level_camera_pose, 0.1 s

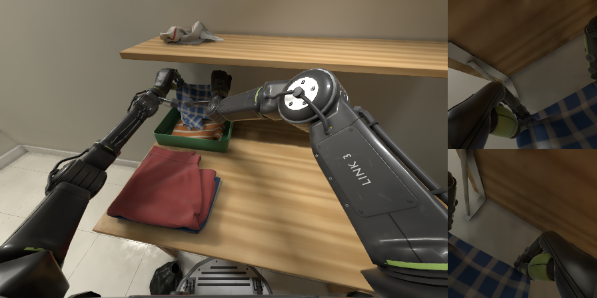R -28 267 653, -1 46 89, 8 -88 46, 0, tips 12 46 124, 21 47 125, 3 56 126, -12 47 122, -28 49 109. L -191 271 681, 31 46 83, -8 88 -46, 0, tips 14 -36 125, 20 -50 125, 5 -53 124, -12 -47 121, -28 -49 109. Base. Head 0 46. Camera 473, 0 72 69, 100 0 0
R493567413499546589508412546000t500500500i500500500m500500500r500500500l500500500 L452568420531546583492588454000t500500500i500500500m500500500r500500500l500500500 B500500500 E500500

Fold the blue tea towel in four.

R493567417499546589508412546000t507528486i497484493m501490495r500501500 L453568424531546583493588454000t505469486i500517493m500504498l500499500
